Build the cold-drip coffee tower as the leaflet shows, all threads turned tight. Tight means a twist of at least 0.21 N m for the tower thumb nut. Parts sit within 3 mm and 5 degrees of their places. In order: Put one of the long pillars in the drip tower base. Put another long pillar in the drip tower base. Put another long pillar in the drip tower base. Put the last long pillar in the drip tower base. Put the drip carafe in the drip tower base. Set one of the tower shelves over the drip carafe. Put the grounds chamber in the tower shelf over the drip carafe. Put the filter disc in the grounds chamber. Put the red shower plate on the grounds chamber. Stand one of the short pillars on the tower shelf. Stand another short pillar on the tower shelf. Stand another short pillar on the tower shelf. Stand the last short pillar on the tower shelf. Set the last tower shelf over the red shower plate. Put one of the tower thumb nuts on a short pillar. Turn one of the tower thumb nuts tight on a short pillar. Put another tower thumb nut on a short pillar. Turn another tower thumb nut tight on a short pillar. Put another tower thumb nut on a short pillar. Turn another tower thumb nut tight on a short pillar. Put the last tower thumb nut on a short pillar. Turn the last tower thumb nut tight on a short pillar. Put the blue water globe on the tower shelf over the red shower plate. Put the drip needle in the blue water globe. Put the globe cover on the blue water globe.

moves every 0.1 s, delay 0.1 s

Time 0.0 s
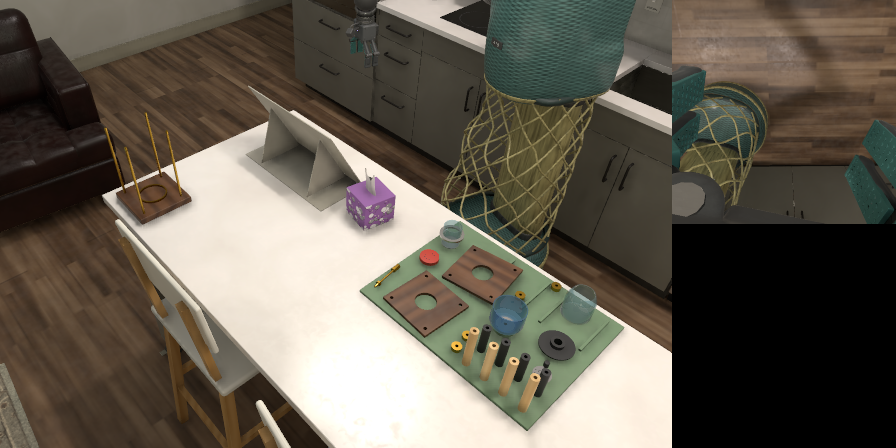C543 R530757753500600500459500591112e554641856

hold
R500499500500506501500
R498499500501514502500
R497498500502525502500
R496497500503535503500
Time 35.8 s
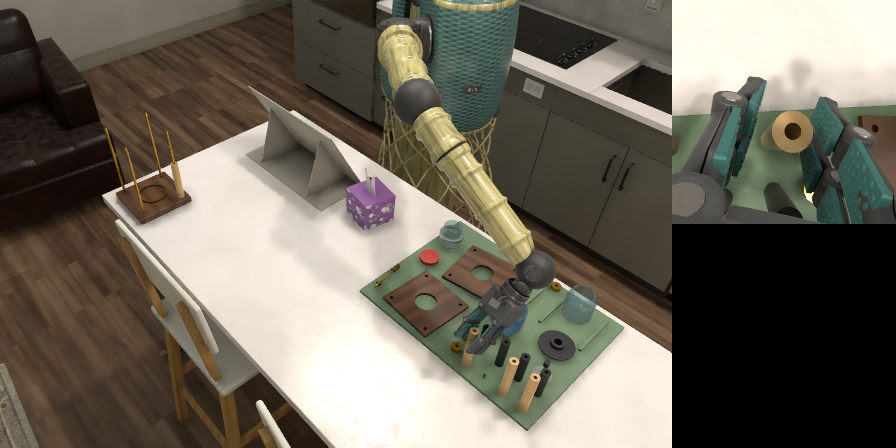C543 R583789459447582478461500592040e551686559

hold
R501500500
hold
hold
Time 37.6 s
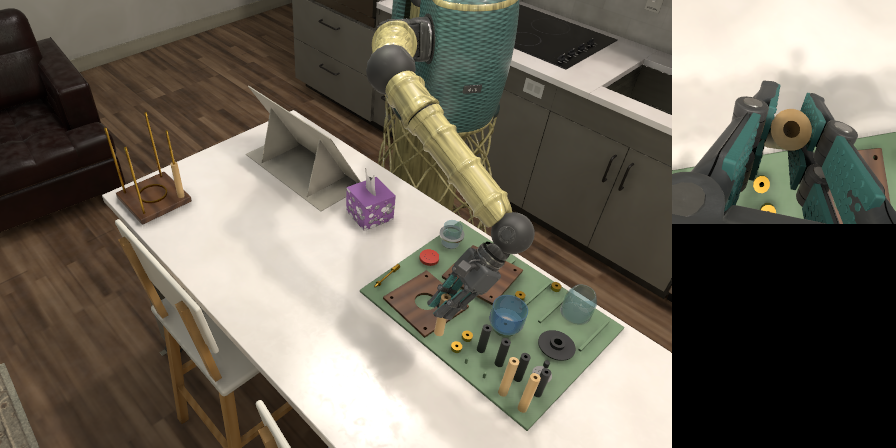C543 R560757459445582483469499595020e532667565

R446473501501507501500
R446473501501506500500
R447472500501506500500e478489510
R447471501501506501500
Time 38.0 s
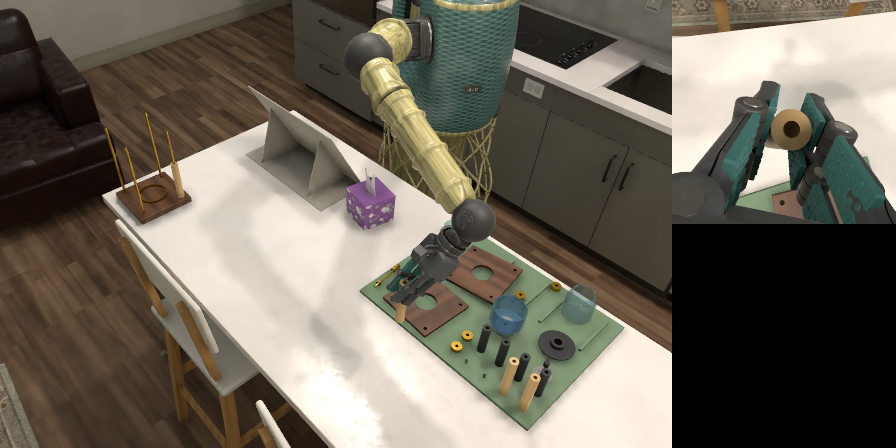C543 R536745460444582490479497598020e519662570

R448472501501506501500
R448472501501506501500
R448472501501506501500
R448472500501506501500
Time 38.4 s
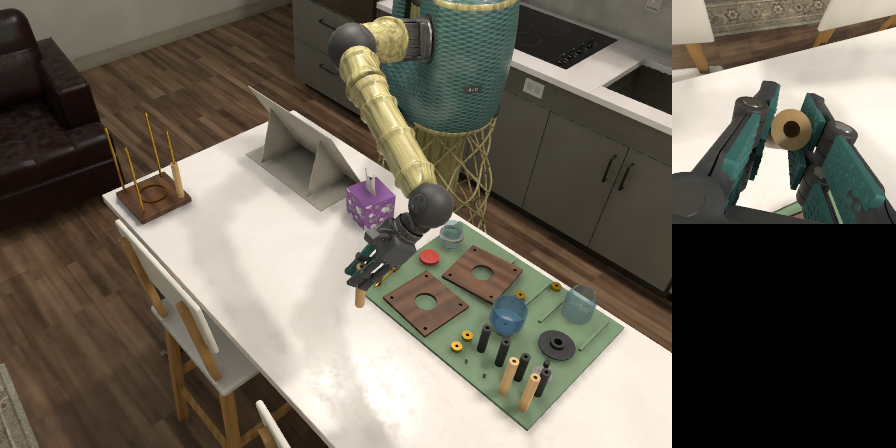C543 R512733460443582497488495599020e510659574

R449472501500505500500
R454475501500504500500
R460478501
R472484500500501501500
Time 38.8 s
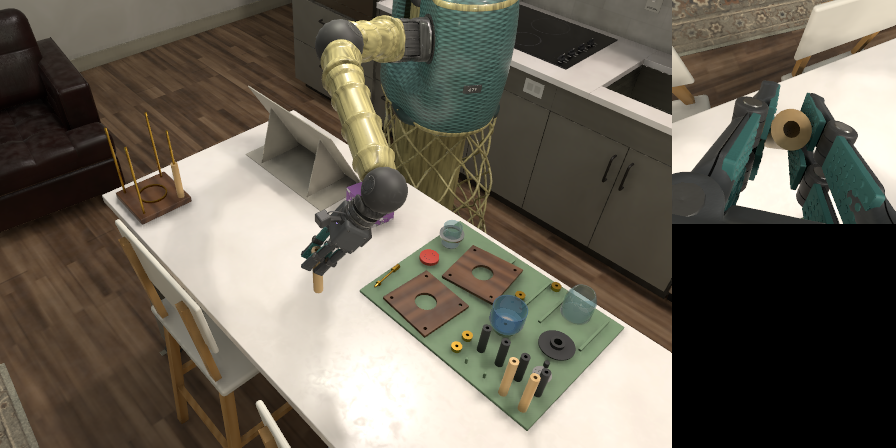C543 R489721460443582502496495600020e503658577

R482489500
R492494501
R498498501500500501500
hold
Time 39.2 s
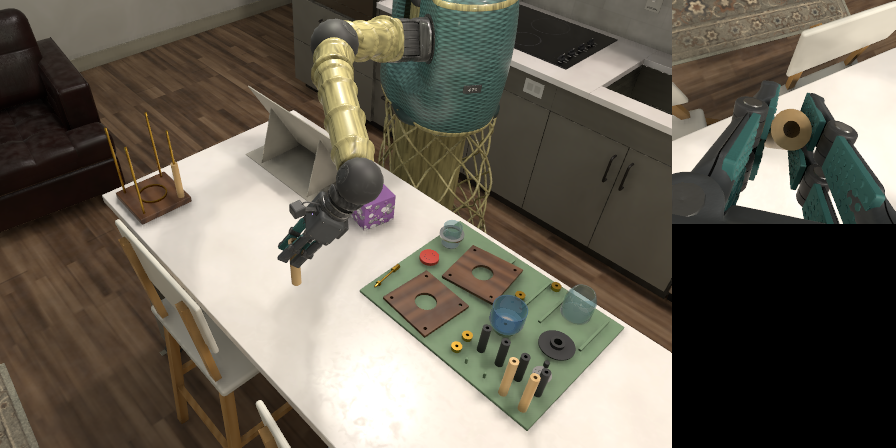C543 R480716460443582503497494600020e500658578

hold
hold
hold
R503498500
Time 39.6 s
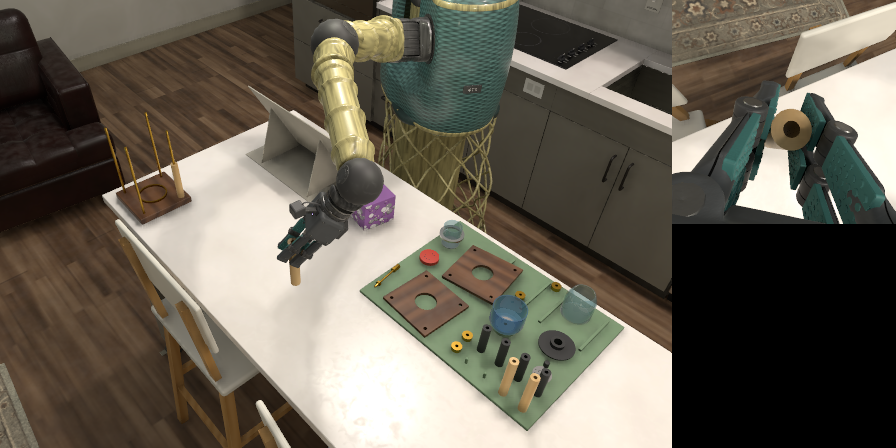C543 R480716460442581503497494600020e501658578

R505498500
hold
hold
hold
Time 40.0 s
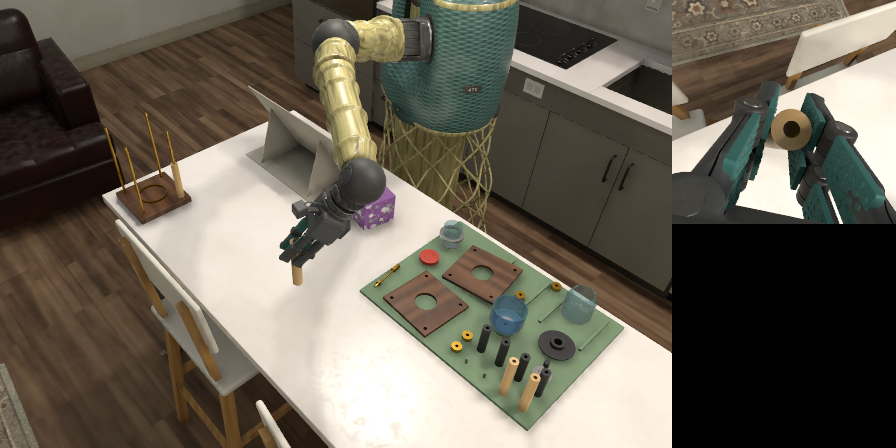C543 R481716460442581503497494600020e501658578

R499499501 B500500499
B500500491
B500500478
R498499502 B500500465
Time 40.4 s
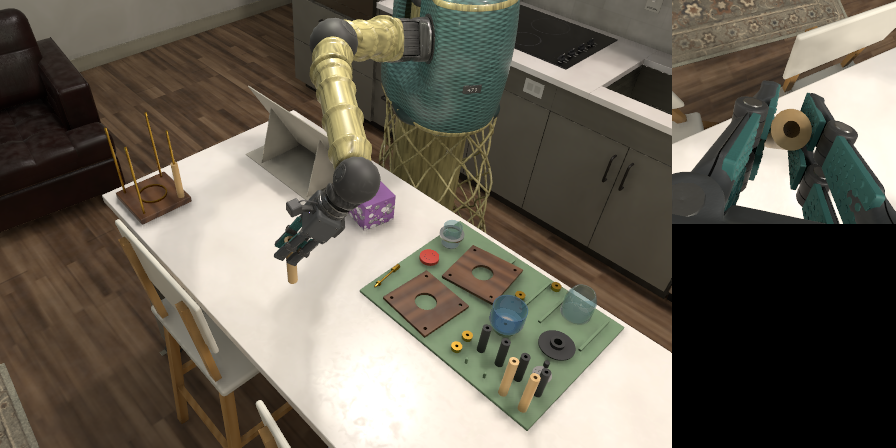C543 R476716462442581504499494600020e500658579

R497499503 B500500454
R498499503 B500500444
R499499502 B500500436
B500500430
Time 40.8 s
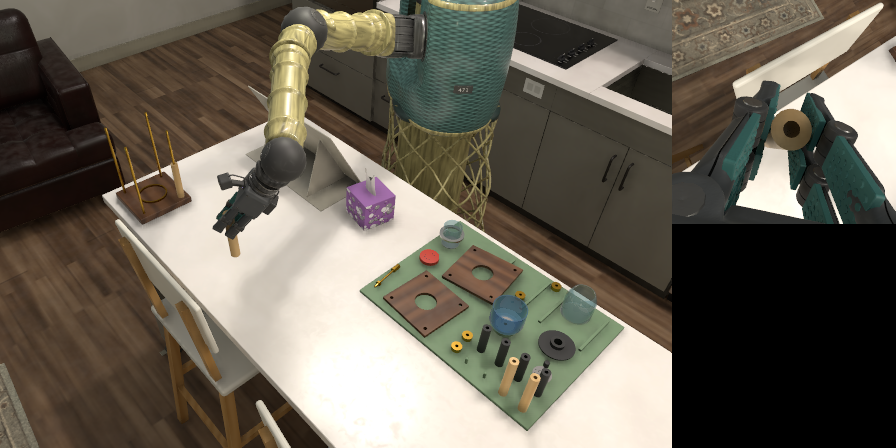C543 R438716485443581513514494599020e482658595

B500500427
B500500426
R501499501 B500500427
B500500430
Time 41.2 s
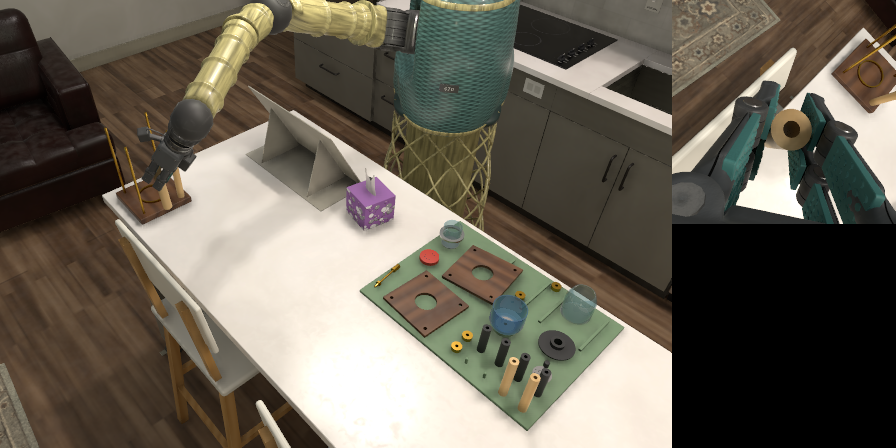C543 R391716528448582525536494593020e459658625

B500500436
B500500445
R503499498 B500500455
B500500466
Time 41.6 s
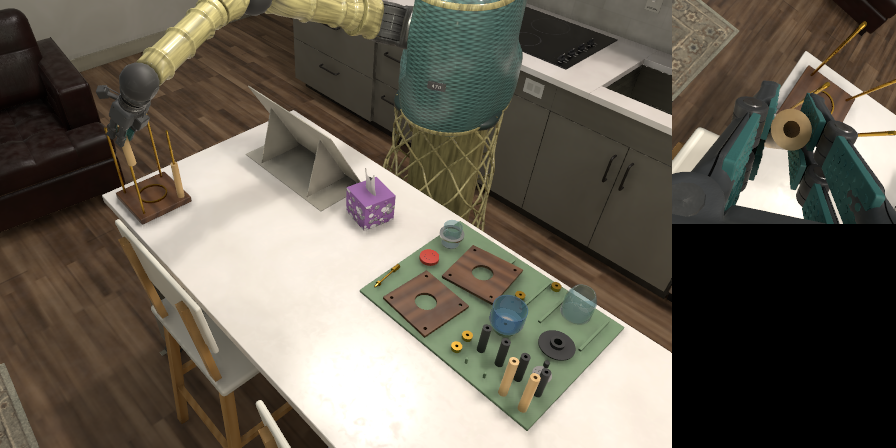C543 R361716571453582534552494585020e444658655

B500500479
R503498498 B500500491
R503498496
hold
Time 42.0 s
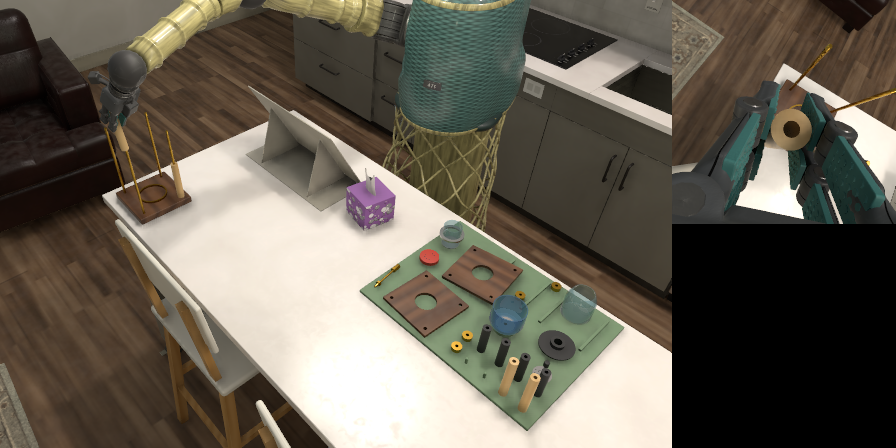C543 R354716584455582536557494582020e441658667

hold
hold
R498502508
R495504516
